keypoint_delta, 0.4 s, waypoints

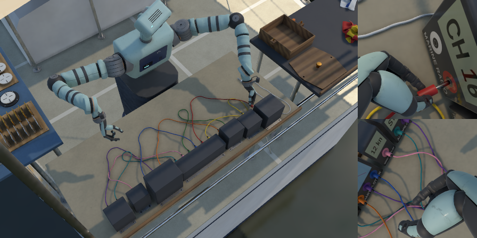R -335 1408 817, 87 50 -5, -44 71 -55, 18, tips 13 18 105, 13 61 105, 5 36 62. L 362 1587 1109, -13 50 -86, -53 -77 -37, 3, tips 14 -28 104, 13 -49 105, 6 -37 55. Base. Camera 1628, -3 84 54, 100 3 0

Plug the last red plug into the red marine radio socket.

R500500500498503497502497502t500500500i500500500m500500499 L516496488490507507485500503t501488497i502511496m500500499 B500500500
